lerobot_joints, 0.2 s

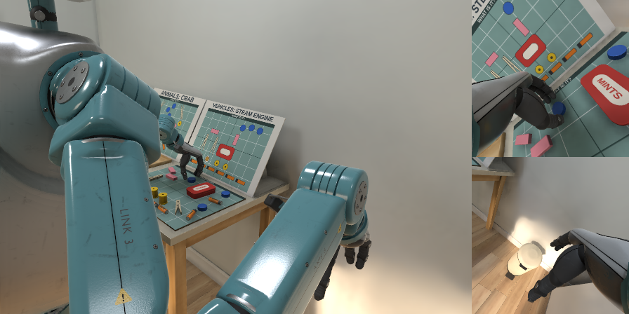R joints -28 47 43 132 57 -73 9, 351 -444 884, 0 0 -100, 100 0 0, 96, tips 15 -12 123, 21 106 124, 4 106 125. L joints 59 47 -71 95 31 -58 59, 569 251 774, 0 0 -100, -100 -2 0, 37, tips 15 -19 124, 24 -71 125, 6 -71 125. Torso joints 266. Base. Camera -80 -613 1242, 67 66 -34, 71 -70 4
{"right_j1.pos": -28.2, "right_j2.pos": 47.0, "right_j3.pos": 43.3, "right_j4.pos": 132.1, "right_j5.pos": 57.3, "right_j6.pos": -72.6, "right_j7.pos": 8.6, "right_grip.pos": 100, "right_thumb_x.pos": 15.0, "right_thumb_y.pos": -11.9, "right_thumb_z.pos": 123.1, "right_index_x.pos": 21.2, "right_index_y.pos": 105.6, "right_index_z.pos": 124.3, "right_middle_x.pos": 4.0, "right_middle_y.pos": 106.2, "right_middle_z.pos": 125.3, "left_j1.pos": 59.1, "left_j2.pos": 46.9, "left_j3.pos": -71.2, "left_j4.pos": 95.3, "left_j5.pos": 31.0, "left_j6.pos": -57.9, "left_j7.pos": 58.6, "left_grip.pos": 39, "left_thumb_x.pos": 15.0, "left_thumb_y.pos": -19.1, "left_thumb_z.pos": 124.3, "left_index_x.pos": 23.7, "left_index_y.pos": -71.1, "left_index_z.pos": 125.0, "left_middle_x.pos": 6.1, "left_middle_y.pos": -71.3, "left_middle_z.pos": 125.2, "t1.pos": 266.1, "forward.pos": 0.0, "left.pos": 0.0, "turn_left.pos": 0.0}

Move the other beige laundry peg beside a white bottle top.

{"right_j1.pos": -28.2, "right_j2.pos": 47.0, "right_j3.pos": 43.3, "right_j4.pos": 132.1, "right_j5.pos": 57.3, "right_j6.pos": -72.6, "right_j7.pos": 8.6, "right_grip.pos": 100, "right_thumb_x.pos": 15.0, "right_thumb_y.pos": -11.9, "right_thumb_z.pos": 123.1, "right_index_x.pos": 21.2, "right_index_y.pos": 105.6, "right_index_z.pos": 124.3, "right_middle_x.pos": 4.0, "right_middle_y.pos": 106.1, "right_middle_z.pos": 125.3, "left_j1.pos": 60.6, "left_j2.pos": 47.8, "left_j3.pos": -70.2, "left_j4.pos": 97.6, "left_j5.pos": 32.8, "left_j6.pos": -60.4, "left_j7.pos": 57.9, "left_grip.pos": 38, "left_thumb_x.pos": 14.9, "left_thumb_y.pos": -20.3, "left_thumb_z.pos": 124.3, "left_index_x.pos": 23.7, "left_index_y.pos": -72.1, "left_index_z.pos": 125.0, "left_middle_x.pos": 6.0, "left_middle_y.pos": -72.4, "left_middle_z.pos": 125.2, "t1.pos": 266.1, "forward.pos": 0.0, "left.pos": 0.3, "turn_left.pos": 0.0}
